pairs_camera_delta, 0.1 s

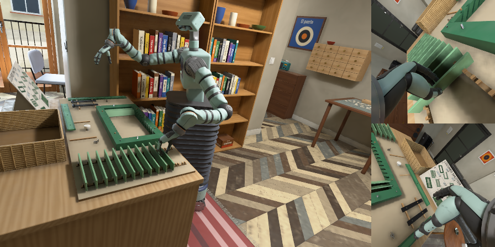R -541 -403 1461, -13 90 41, -61 25 -75, 81, tips 13 -10 103, 18 89 104, 3 90 105. L -100 134 1031, -14 91 40, 86 -10 51, 12, tips 13 -27 104, 20 -51 106, 5 -52 105. Base. Camera 600, 13 -90 -40

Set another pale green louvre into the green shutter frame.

R: position x=+0 y=+0 z=+0 thumb thumb_x=+0 thumb_y=+0 thumb_z=+0 index index_x=+0 index_y=+0 index_z=+0 middle middle_x=+0 middle_y=+0 middle_z=+0 | L: grip=-9 thumb thumb_x=+0 thumb_y=-4 thumb_z=+0 index index_x=+0 index_y=+7 index_z=+0 middle middle_x=+0 middle_y=+5 middle_z=+0 | base forward=+0 left=+0 turn_left=+0.0
